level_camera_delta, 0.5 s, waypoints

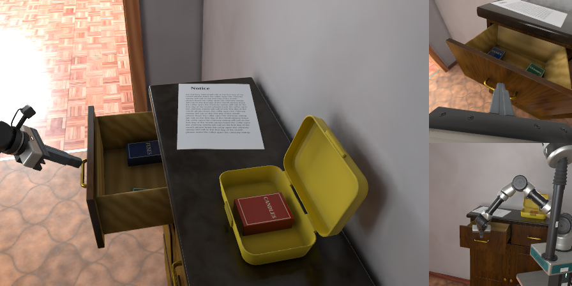R -357 769 820, 59 71 39, 55 0 -83, 0. Camera 883, 3 64 77, 100 -4 0

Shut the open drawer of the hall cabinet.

R528500506
